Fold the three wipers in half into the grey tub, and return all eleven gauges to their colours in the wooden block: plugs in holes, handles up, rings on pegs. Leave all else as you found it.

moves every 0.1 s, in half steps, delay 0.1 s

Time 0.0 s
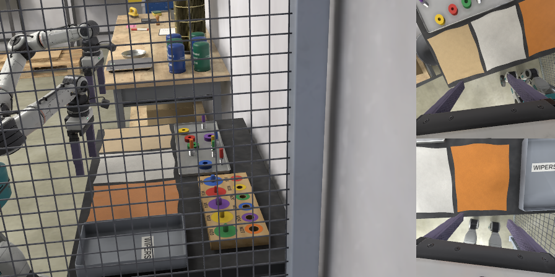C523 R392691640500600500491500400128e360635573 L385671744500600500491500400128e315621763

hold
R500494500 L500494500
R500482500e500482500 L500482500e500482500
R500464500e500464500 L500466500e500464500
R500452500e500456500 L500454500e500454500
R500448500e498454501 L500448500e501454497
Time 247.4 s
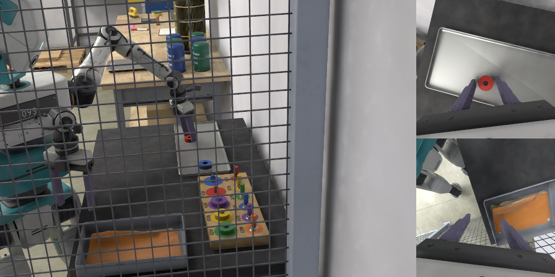C523 R394698587500600500594500467090e328635551 L471727767518598510546500411058e397618770

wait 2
L500500500500500500460
L500500500500500500460
L500500500500500500460
hold
L500500500500500500460
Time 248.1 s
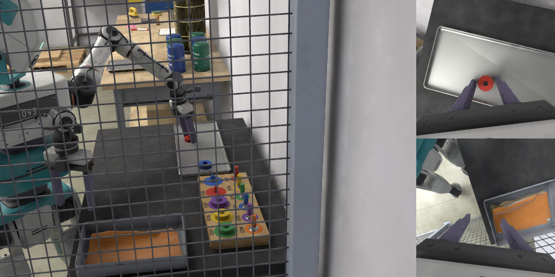C523 R394698587500600500594500467090e328635551 L471727767518598510546500411045e397618770

L500500500500500500490
L500500500500500500490
L500500500500500500490
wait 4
L500492500
L500484500
L500472500
L500460500
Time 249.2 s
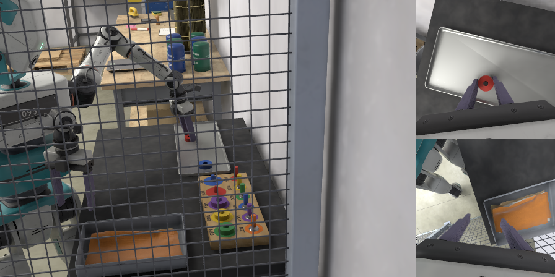C523 R394698587500600500594500467090e328635551 L471725767518598510546500411043e396617770

L501446497500504500500
L502438489500506500500
L507440467500510500500
L510448443500514500500
L515464425500518500500
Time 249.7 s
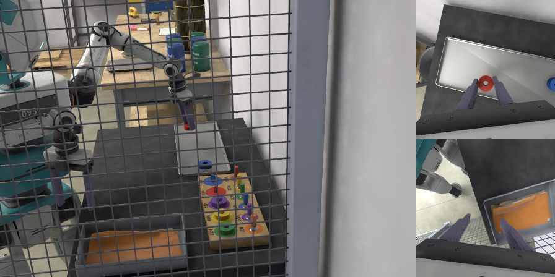C523 R394698587500600500594500467090e328635551 L472710762519598509540500409043e392612768

L518482414500518500500
L518494411498518501500
L519498409498520501500
L519500409499520498500
L519500409499520498500
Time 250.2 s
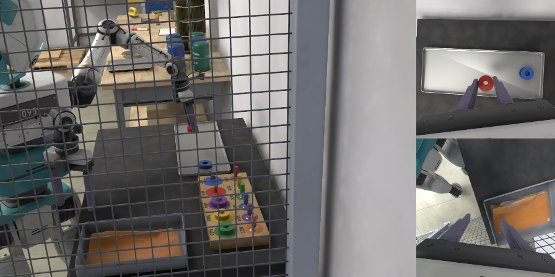C523 R394698587500600500594500467090e328635551 L476706740520598506525500403043e400612766

L519498409500522500500
L517500410500522500500
L517500410497522499500
L519498409497522499500
L519498409500522500500e564544482
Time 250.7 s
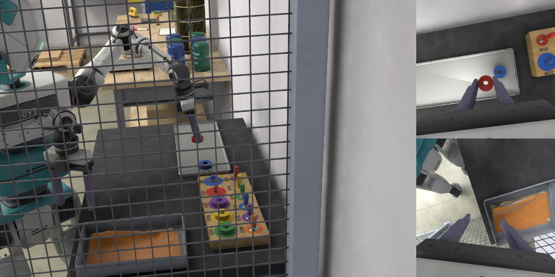C523 R394698587500600500594500467090e328635551 L481707715521598501505500400043e415617763

L519500409500522500500e567552478
L519500409499520498500e566560473
L517500410499520498500e566572469
L517500410499522498500
L519500409500522500500
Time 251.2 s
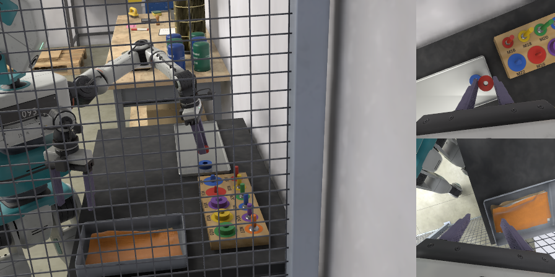C523 R394698587500600500594500467090e328635551 L486707688521598497483500401043e437638754

L519498409500520500500
L518500411499518498500
L518500414499518498500
L516500418500518500500
L513500425500516500500
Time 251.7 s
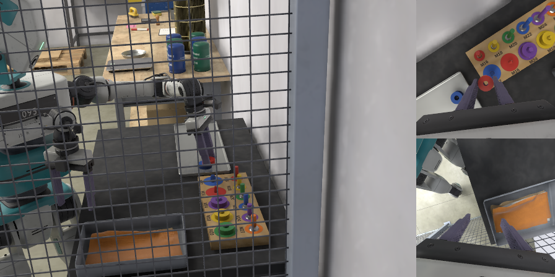C523 R394698587500600500594500467090e328635551 L491707663519598493465500406043e450665731

L513502432499512498500
L513504439499510498500
L510508446499510498500
L508510454499506498500
L506514462499504498500
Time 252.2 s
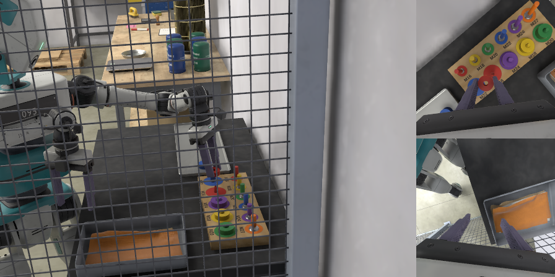C523 R394698587500600500594500467090e328635551 L494708646518598491455500411043e454671715

L504518473
L505520485
L501518494
L500514500e499500506
L500512500e499500506
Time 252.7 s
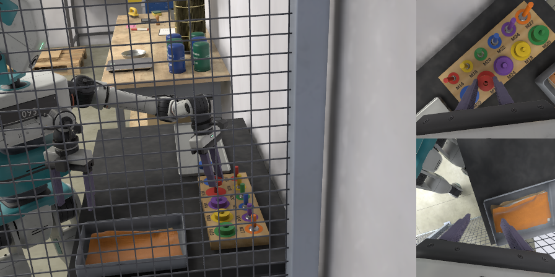C523 R394698587500600500594500467090e328635551 L495713641519598490454500411043e454672713

L500512500e499500503
L500512500
L500510500
L500512500
L500512500
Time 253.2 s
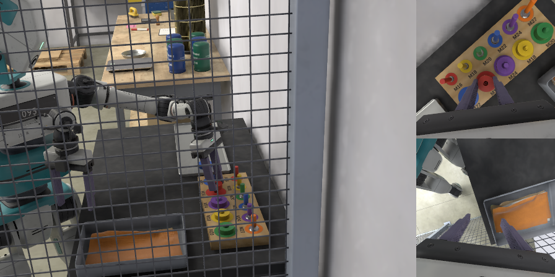C523 R394698587500600500594500467090e328635551 L495716641519598490454500411043e454673713

L500512500
L499510498
L500510500
L498508501
L498504501
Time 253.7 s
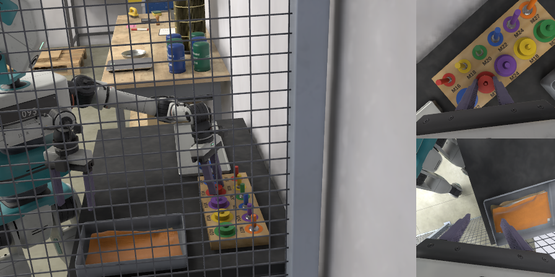C523 R394698587500600500594500467090e328635551 L495720641519598490454500411043e453674714

hold
hold
L500502500500500500513
L500500500
hold
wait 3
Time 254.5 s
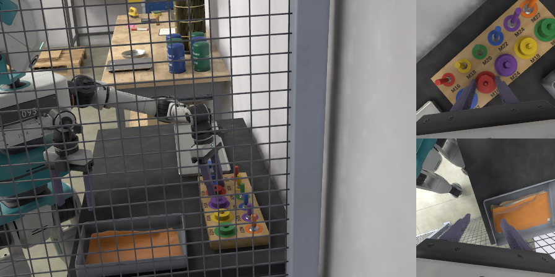C523 R394698587500600500594500467090e328635551 L495720641519598490454500411056e453674714

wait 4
L500494500
L500486500
L499474503
L498466508
L498464523500496500500
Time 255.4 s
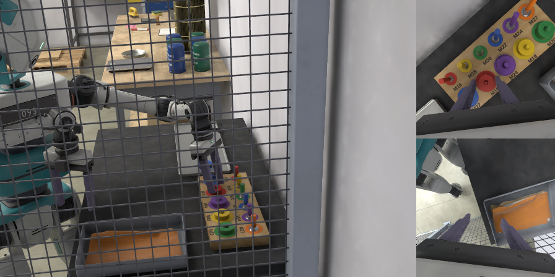C523 R394698587500600500594500467090e328635551 L495716642519598490454500411056e454673714

L495466539500490500500
L492474560501486502500
L489484574501484502503
L489494581500482500500
L488498587500482500504
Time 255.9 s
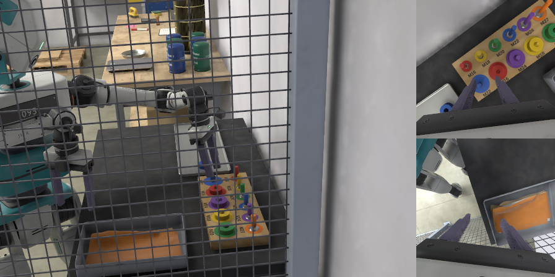C523 R394698587500600500594500467090e328635551 L493709656520598493464500407056e452668724

L488500587499480503500
L488500587499478503506
L488500587501478502500
L488500587501480502504e451380563
L487504585500480500500
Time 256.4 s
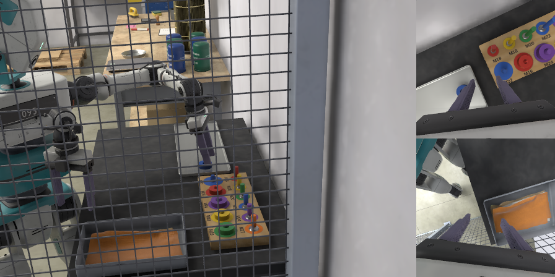C523 R394698587500600500594500467090e328635551 L490709680521598497483500401063e443649748

L487508583500480500500
L489516574501484502500
L491524563499486503500
L494536549500490500500
L496542534500494500500
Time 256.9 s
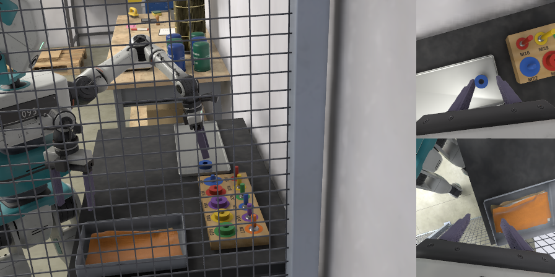C523 R394698587500600500594500467090e328635551 L487714700520598500499500400063e430625757

L497544517
L500540507
L500536500
L500528500
L500520500
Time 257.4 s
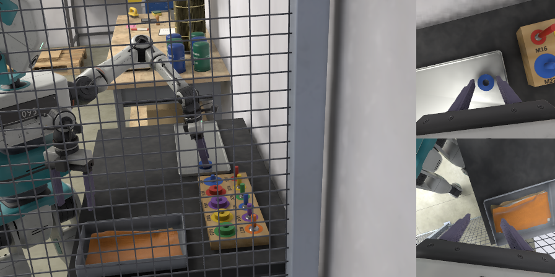C523 R394698587500600500594500467090e328635551 L487726704520598500501500400063e430626756

L500512500
L500506500
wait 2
L500500500500500500460
L500500500500500500460
L500500500500500500460
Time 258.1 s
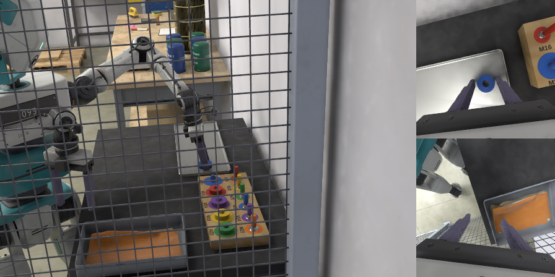C523 R394698587500600500594500467090e328635551 L487727704520598500501500400063e431627756

hold
L500500500500500500460
L500500500500500500490
L500500500500500500490
L500500500500500500490
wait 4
L500492500
L500484500
L500472500
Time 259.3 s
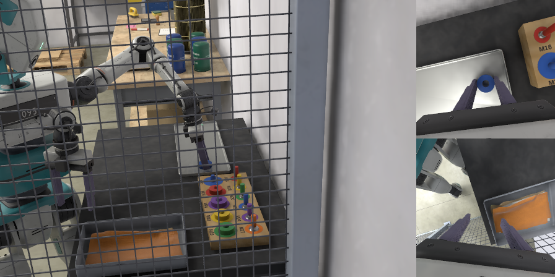C523 R394698587500600500594500467090e328635551 L487727704520598500501500400049e431627756

L499462498
L501448494500502500500
L503442486500506500500
L506444465500512500500
L509450444500516500500
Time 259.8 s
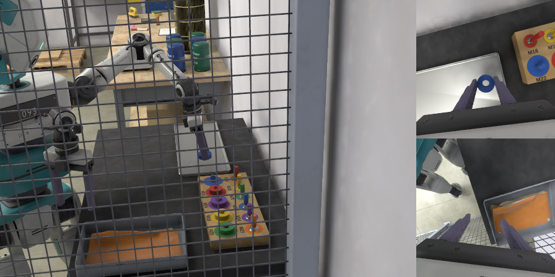C523 R394698587500600500594500467090e328635551 L487715702520598499499500400049e428624757

L512466427500520500500
L514484419500522500500
L514496419500520500500
L513500425500518500500
L512500430499516498500
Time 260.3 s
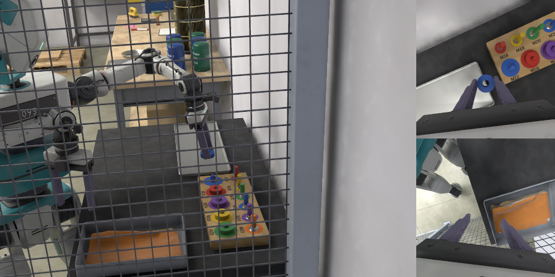C523 R394698587500600500594500467090e328635551 L490708683519598496481500402049e440641751

L510502436499514498500
L509504441499512498500
L509506448500510500500
L506508458
L505510463499502498500
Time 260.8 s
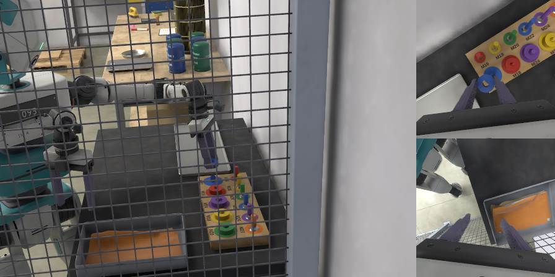C523 R394698587500600500594500467090e328635551 L493709665519598494468500405049e449667733

L503512476499502498500
L501516487
L501516494
L501514497
L500512500
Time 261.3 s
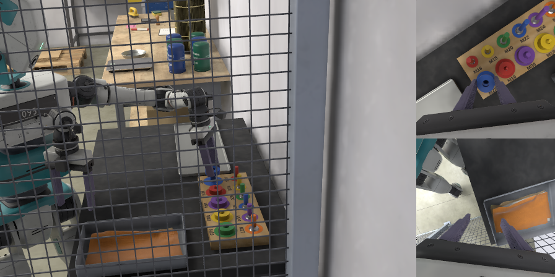C523 R394698587500600500594500467090e328635551 L494713660519598493467500406049e450669730

L498512501
L500510500
L500510500
L500510500
L500510500
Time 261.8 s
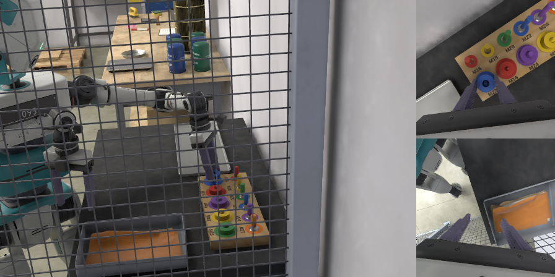C523 R394698587500600500594500467090e328635551 L494717660519598493467500406049e449670731

L500510500
L500512500
L500510500
L498508501
L498504501
